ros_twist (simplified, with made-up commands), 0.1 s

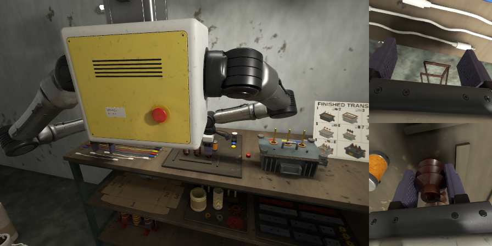R 411 -124 55, 0 0 -100, -100 4 0, 42. L 311 440 61, 0 0 -100, 0 -100 0, 94. Base. Camera -451 -207 573, 90 22 -38, 22 -97 -4

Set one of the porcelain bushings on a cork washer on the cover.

right_twist: {linear: {x: 0.000, y: 0.000, z: 0.085}, angular: {x: 0.00, y: 0.00, z: 0.00}}
right_gripper: {position: 0.032}
left_twist: {linear: {x: 0.000, y: 0.000, z: 0.000}, angular: {x: 0.00, y: 0.00, z: 0.00}}
left_gripper: {position: 0.094}
cmd_vel: {linear: {x: 0.000, y: 0.000}, angular: {z: 0.00}}
